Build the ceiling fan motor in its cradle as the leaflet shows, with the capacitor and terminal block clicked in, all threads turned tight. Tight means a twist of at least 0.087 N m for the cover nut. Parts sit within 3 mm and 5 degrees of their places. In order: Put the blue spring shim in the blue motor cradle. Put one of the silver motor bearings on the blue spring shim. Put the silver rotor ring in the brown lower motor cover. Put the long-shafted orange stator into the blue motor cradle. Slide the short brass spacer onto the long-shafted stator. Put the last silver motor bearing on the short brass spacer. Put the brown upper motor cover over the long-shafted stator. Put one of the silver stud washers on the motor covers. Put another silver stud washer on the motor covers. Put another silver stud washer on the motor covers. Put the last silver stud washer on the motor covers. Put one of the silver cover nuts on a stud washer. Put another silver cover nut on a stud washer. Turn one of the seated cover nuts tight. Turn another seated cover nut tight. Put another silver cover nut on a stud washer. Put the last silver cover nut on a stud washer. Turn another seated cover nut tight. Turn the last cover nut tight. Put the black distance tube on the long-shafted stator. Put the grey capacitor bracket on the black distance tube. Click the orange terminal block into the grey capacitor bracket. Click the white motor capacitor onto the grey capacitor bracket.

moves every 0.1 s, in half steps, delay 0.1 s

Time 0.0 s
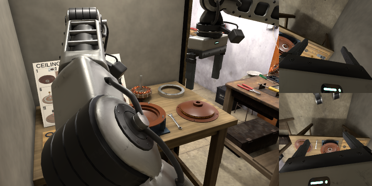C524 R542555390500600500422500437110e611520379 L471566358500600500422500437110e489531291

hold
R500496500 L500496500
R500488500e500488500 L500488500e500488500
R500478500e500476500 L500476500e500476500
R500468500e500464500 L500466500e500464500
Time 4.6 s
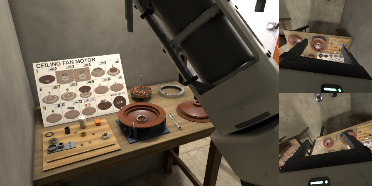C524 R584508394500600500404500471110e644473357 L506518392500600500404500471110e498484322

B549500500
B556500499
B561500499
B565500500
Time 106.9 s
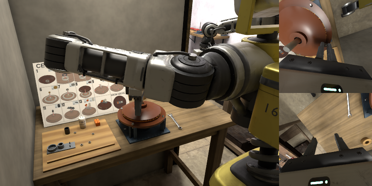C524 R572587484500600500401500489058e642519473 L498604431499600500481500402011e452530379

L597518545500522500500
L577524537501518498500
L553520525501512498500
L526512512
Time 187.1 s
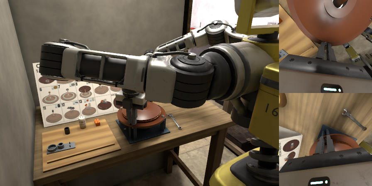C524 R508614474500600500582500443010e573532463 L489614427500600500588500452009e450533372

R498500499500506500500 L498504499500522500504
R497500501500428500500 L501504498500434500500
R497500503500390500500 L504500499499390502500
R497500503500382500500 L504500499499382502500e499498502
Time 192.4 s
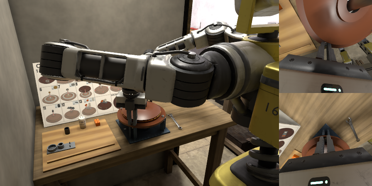C524 R508614474500600500596500472010e574533464 L489614427500600500596500473009e450533372

R503500499500604500510 L497500503500604500504e503492505
R500500500500522500503 L499500502500522500500
R497500501500432500500 L501500498500434500500
R497500503500390500500 L503500497500390500500
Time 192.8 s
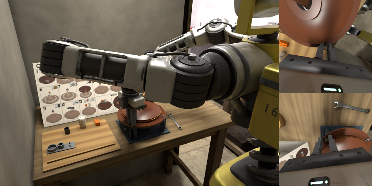C524 R508614474500600500564500423015e573531463 L488614427500600500565500424013e450532373

R497500503502382501500 L505500497500380500500e500502500
R496500501502380501500 L504500499500380500500
R496500499500396500494 L504500499500398500494
R498502499500478500500 L501500498500478500500
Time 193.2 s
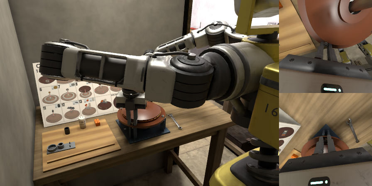C524 R507614475500600500600500497013e574534464 L489614427500600500600500497013e450533372

R502502501500566500500 L498500499500566500500e500494500
R504502499500610500500 L496500501500610500500
R504502499500620500497 L496500501500618500497
R503500497500620500500 L495500503500620500500
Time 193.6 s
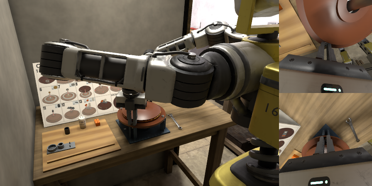C524 R508614475500600500596500473009e574533464 L489614427500600500596500473009e450533372

R501500496500604500504 L497500503500604500504e503492505
R500500500500522500500 L500500500500522500500
R497500503500434500500 L501500498500434500500
R497500503500390500500 L503500499500390500500
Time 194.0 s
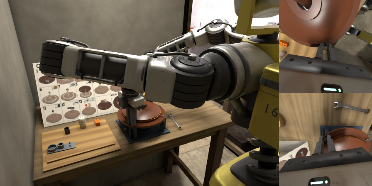C524 R508614474500600500565500424013e574531463 L488614427500600500565500424013e450532372

R497502501500382500500e500508500 L504500499500380500500e499502502
R496500501500380500500 L504500499500380500500
R496500501500396500494 L504500499500398500494
R498500499500478500500 L501500498500478500500
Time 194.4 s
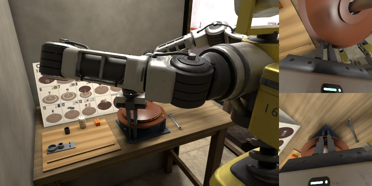C524 R507614475500600500600500507013e574534464 L489614427500600500600500507013e450534372

R502500501500568500500 L498500499500566500500
R504500499500610500500 L496500501500610500500e501492503
R505500497500618500500 L496500501500618500497
R503500497500618500500 L495500503500620500500
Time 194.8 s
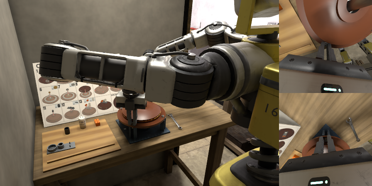C524 R508615475500600500596500472013e574533464 L489614427500600500596500473009e450533372

R503500499500602500503 L497500503500604500504
R500500500500522500500 L498500499500522500500e500494500
R497500503500434500500 L501500498500434500500
R497500503500390500500 L503500497500390500500
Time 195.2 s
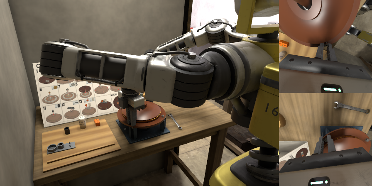C524 R508614474500600500565500424014e573531463 L488614427500600500565500424013e450533372

R497500501500382500500 L505500497500380500500
R496500501500382500500 L504500499500380500500e501502503
R496500501500396500494 L504500501500398500494
R500500500502478501500 L502500501500478500500
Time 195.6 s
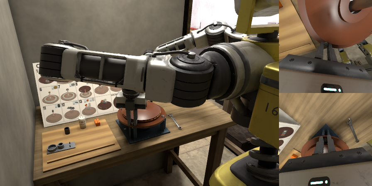C524 R507614475500600500600500497014e574534464 L489614427500600500600500498013e450534372

R502498501502566501500 L496500499500566500500
R504498499500610500500 L496500501500610500500e501492503
R504498499500618500496 L496500501500618500497
R503498497500620500500e497482495 L495500503500620500500
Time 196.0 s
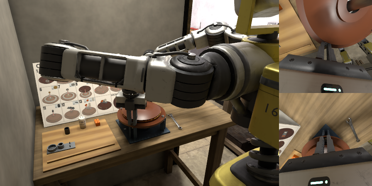C524 R508615475500600500596500473011e574534464 L489614427501600500596499473009e450533372

R503498497500612500504 L495500503500612500500
R501498498499570502500 L497500501499570502500
R500498500499526502500 L497500501501526503500
hold
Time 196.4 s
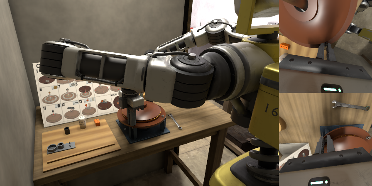C524 R508615474500600500553500415010e574531463 L488614427500600500553500415009e450533372

L498500499500500500500
hold
hold
R497498503500452500510 L501500498500450500504e500496500
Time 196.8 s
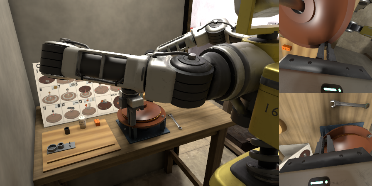C524 R508615474500600500551500414010e574531463 L488614427500600500551500414009e450533372

R497498503500402500503 L501500496500400500500
R495498503500382500500 L503500497500382500500
R496502501500380500500 L504500499500382500500e501504503
R496502501502380501500 L506500500500382500500
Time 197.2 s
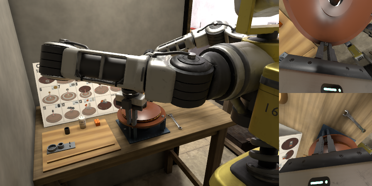C524 R508614475500600500594500465013e574533464 L489614427500600500594500465013e450533372

R498502499502398501494 L504500499500396500494
R501500498500480500500 L501500498500478500500
R503500499500566500500e493486496 L498500499500566500500e501494503
R504500499500610500500 L496500501500610500500
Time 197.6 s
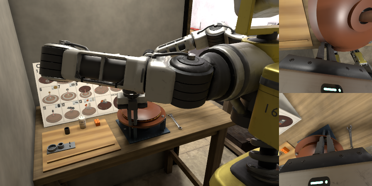C524 R507614475500600500600500504010e574535464 L489614427500600500600500504009e450534372

R505500497500618500496 L496500501500618500500
R503500497498620499504 L495500503500620500497
R501500496498604499510 L497500503500604500504e503492505
R498500499500522500503 L498500499500522500500
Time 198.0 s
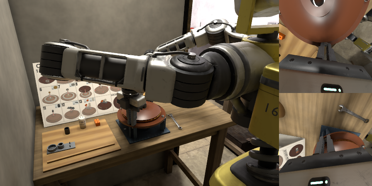C524 R508614474500600500568500427020e574531463 L488614427500600500568500427009e450533372

R499500502500432500500 L501500498500434500500
R497500503500390500500 L503500497500390500500
R497500503500382500500 L504500499500380500500e501502503
R496500501500380500500 L504500499500380500500
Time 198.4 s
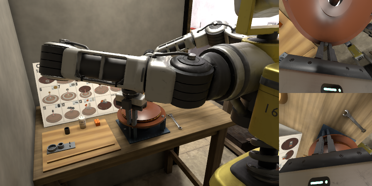C524 R508615474500600500594500465013e574533464 L489614427500600500594500465013e450533372

R496500501500396500494 L504500499500398500494
R500500500500478500500 L502500501500478500500
R502500501500566500500 L498500499500566500500
R504500499500610500500 L496500501500610500500e500492500
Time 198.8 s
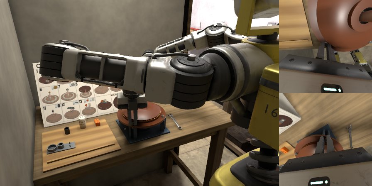C524 R507614475500600500600500504009e574535464 L489615427500600500600500504009e450534372

R504500499500620500497 L496500501500618500500
R503500497500620500500 L495500503500620500497
R503500499500602500504e494482494 L497500503500604500510
R500500500500522500500 L499500502500522500504
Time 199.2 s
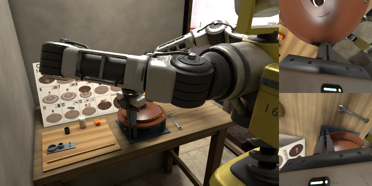C524 R508614474500600500563500422013e573531463 L488615427500600500562500422009e450533372

R497500501500434500500 L503500499500434500500e501496503
R497500501500390500500 L503500497500390500500
R497500503500382500500 L505498497500380500500
R495500503502380501500 L504500499500380500500
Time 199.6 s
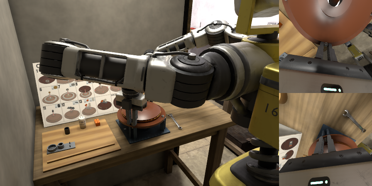C524 R508614475500600500597500475013e574533464 L489614427500600500597500476013e450533372

R496500501502396501494 L504500499500398500494e503502505
R500500500500478500500 L500500500500478500500
R503500499500566500500 L497500501500566500500
R504500499500610500500 L496500501500610500500
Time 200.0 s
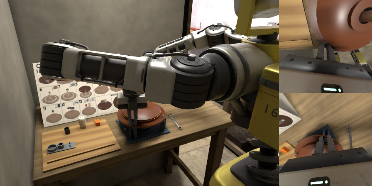C524 R507614475500600500600500504012e574535464 L489615427500600500600500504009e450533372

R505500497498618499500 L496500501500618500497e501492503
R503500497500620500500 L495500503500620500500
R503500497500604500504 L497500503500604500504
R500500500500522500500 L499500502500522500500
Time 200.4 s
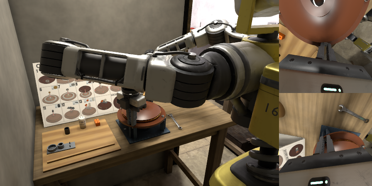C524 R508614474500600500568500427010e574532464 L488615427500600500568500427009e450533372

R497500503500434500500 L501500498500434500500e499500497
R497500503500390500500 L503500497500390500500
R497500501500380500500 L505500497500380500500
R496502501501380498500 L504500499500380500500e501500503
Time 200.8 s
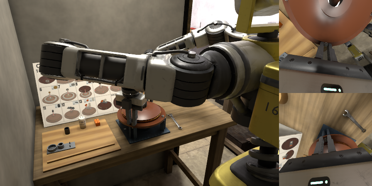C524 R508614475500600500594500465014e574533464 L489615427500600500594500465013e450533372

R496500501500398500494 L504500501500398500494
R498500499500478500500 L500500500500478500500
R504500501500566500500 L498500499500566500500
R504500499500610500500e495482496 L496500499500610500500
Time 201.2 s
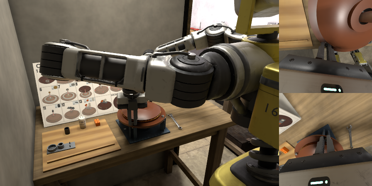C524 R507614475500600500600500504010e574535464 L489615427500600500600500504009e450533372

R504500499500620500500 L496500501500618500497
R503500497500620500497 L496500501500620500500e500492500
R503500497500610500500 L495500503500612500500
R501500498500570500500 L497500501499570502500
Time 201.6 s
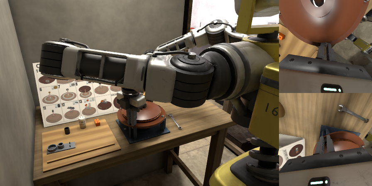C524 R508615474500600500568500427009e574532464 L488615427501600500568500427009e450533372

L498500499499526502500
R499500502500504500500 L498500499
hold
R497500501502492501504 L498500499500490500504
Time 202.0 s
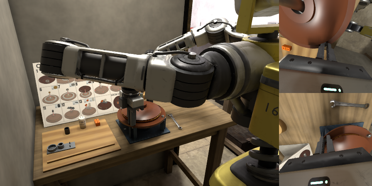C524 R508615474500600500551499414009e573530463 L488615427500600500551500414009e450532373

R497500503502452501500 L499500497500450500500
R497500503500406500500 L503498499500406500500e499498497
R497500503500384500500 L505500497500386500500
R497500503500382500500 L504500499500382500500
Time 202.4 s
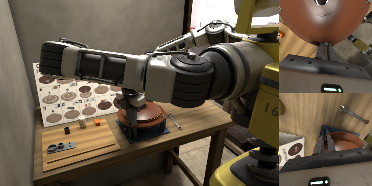C524 R508614474500600500584500446013e574532464 L488614427500600500584500446013e450533372

R496500501501382498500 L504500499500382500500
R496500499500396500494 L504500499500396500494e501500503
R499500497500478500500 L502500501500478500500
R504500501500566500500 L497500501500566500500
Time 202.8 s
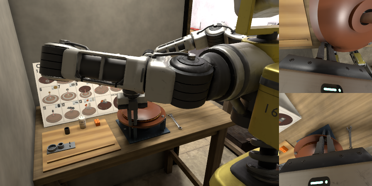C524 R507614475500600500598500518010e574535464 L489615427500600500598500518009e450534372

R504500499500610500500 L496500501500610500500
R504500499500620500500e497480497 L496500501500618500497e502494501
R504500499500620500497 L495500503500620500500
R503500499500602500504 L497500503500604500504
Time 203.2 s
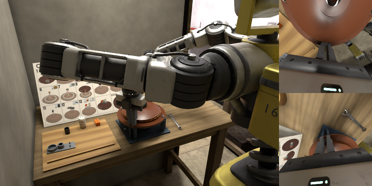C524 R508614474500600500582500443009e574533464 L489615427500600500582500443009e450533372

R500500500500522500500 L499500502500522500500
R497500503500434500500 L503500499500434500500e500498500
R497500503500390500500 L503500497500390500500
R497500501500382500500 L505500497500382500500
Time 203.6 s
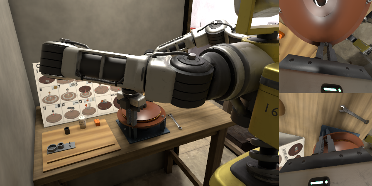C524 R508614475500600500584500445013e574532464 L489615427500600500584500445013e450533372

R496500501502380501500 L504500499500380500500e501502503
R496500501502396501494 L504500499500396500494
R500500500500478500500 L500498500500478500500
R504500501500568500500 L498500499500566500500
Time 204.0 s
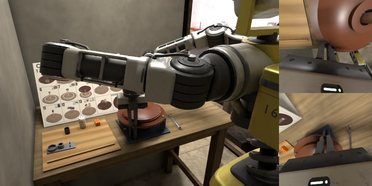C524 R507615475500600500599500512009e574535464 L489615427500600500599500512009e450534372

R504500499500610500500 L496500501500610500500e500496500
R504500499500618500497 L496500501500620500497
R503500497500620500500 L495498503500620500500
R503500497500604500504 L497498503500602500504e501492503
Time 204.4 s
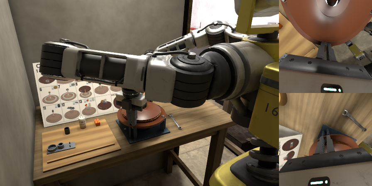C524 R508615474500600500582500443009e574533464 L489615427500600500582500443009e450533372

R500500500500520500500 L497498501500522500500
R497500501500432500500 L501498498500434500500
R497500503500390500500 L503500497500390500500
R497500503500382500500 L505502497500382500500e501502503
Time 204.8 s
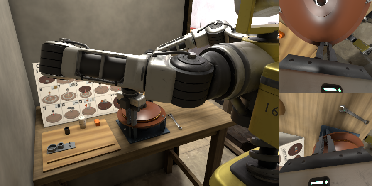C524 R508615474500600500584500446013e574532464 L488614427500600500584500445013e450533372

R496500501500382500500e498508499 L504502499500380500500
R496500499500398500494 L504500499500396500494
R498498499500478500500 L503498499500478500500
R503500499500566500500 L498500499500566500500
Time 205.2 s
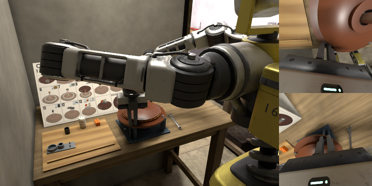C524 R507614475500600500599500517009e574534464 L489614427500600500598500518009e450533372

R504500499500610500500 L496500501500610500500e499494497
R504500499500618500500 L496500501500620500497
R503500497500618500497 L495500503500620500500
R503500499500604500504 L497500503500602500504
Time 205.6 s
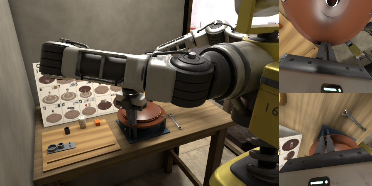C524 R508614474500600500582500443009e574532464 L489614427500600500582500443009e450533372

R500500500500522500500 L498500499500520500500e500494500
R497500501500434500500 L501500498500434500500
R497500503500390500500 L505500497500390500500
R495500503500382500500 L505500497500382500500e499504497
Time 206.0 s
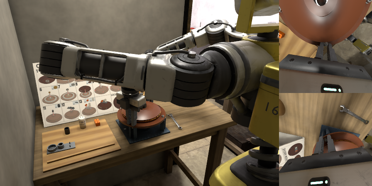C524 R508614474500600500584500445013e574532464 L488614427500600500584500446013e450533372

R496500501501380498500 L504500499500382500500
R496500501500396500494 L504498501500396500494
R498500499500478500500 L500500500500478500500e500498500
R502502501500568500500 L497500501500566500500
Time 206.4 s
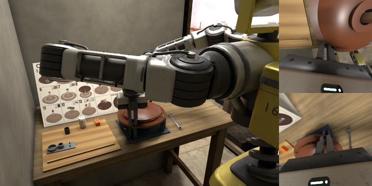C524 R507614475500600499598500518009e574535464 L489614427500600500598500518010e450534372

R504502499500610500500 L496500501500610500500
R504500499500618500497 L495500503500618500497e500492500
R503500497500620500500 L495500503500620500500
R503500497500612500500e494480494 L497500503500612500500
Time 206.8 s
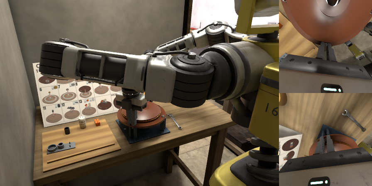C524 R508614474500600500582500443009e574533464 L489615427500600500582500443009e450533372

R501500498500570500500 L497500503500570500500
R500500500500526500500 L499500502500526500500
hold
hold
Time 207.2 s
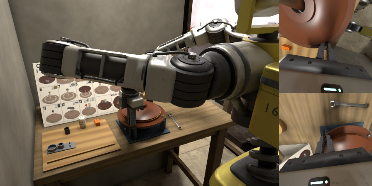C524 R508614474500600500551500414009e573530463 L488615427500600500551500414009e450532372

R497500503500450500504 L500500500500450500504
R497500503500402500500 L503500499500402500500
R497502503500382500500 L503500497500382500500e499498497
R495500503502382501500 L505500497500382500500
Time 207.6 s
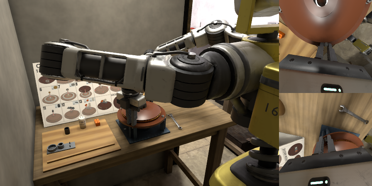C524 R508614474500600500584499445013e574532464 L488614427500600500584500446013e450533372

R496500501502382501500 L505500497500382500500
R496502499500396500494 L504500499500398500494
R500500500500478500500 L500500500500478500500
R504500501500566500500 L497500501500566500500e500492500
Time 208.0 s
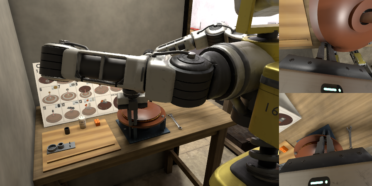C524 R507614475500600500598500518009e574535464 L489614427500600500599500517009e450534372

R504500499500610500500 L496500501500610500500
R504500499500620500497 L495500503500618500497
R503500499500620500504 L495500503500618500500
R503500499500602500510 L497500503500604500504e503492505
